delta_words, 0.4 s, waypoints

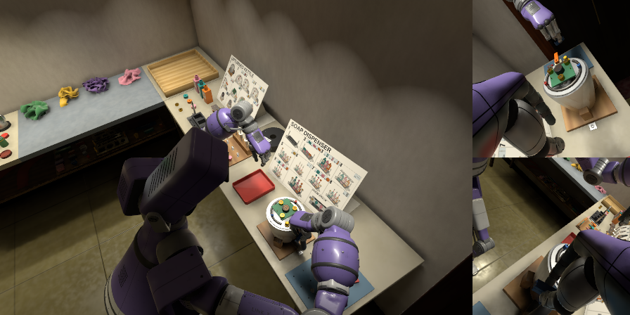R 117 939 469, 0 100 -1, -72 1 69, 1, tips 15 34 124, 16 57 125, 7 44 63, -10 42 56. L -1 890 779, 0 100 0, -63 0 78, 10, tips 15 -29 124, 16 -65 125, 7 -43 74, -10 -41 65. Base. Camera 1151, -8 74 67, 99 11 0

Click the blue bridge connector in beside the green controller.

R left 52 up 10 away 84 cw 10 close 1t501509497i501492497m500500499r500500500 L right 0 close 1t500499500i500501500m499500500r500500500 B500500500
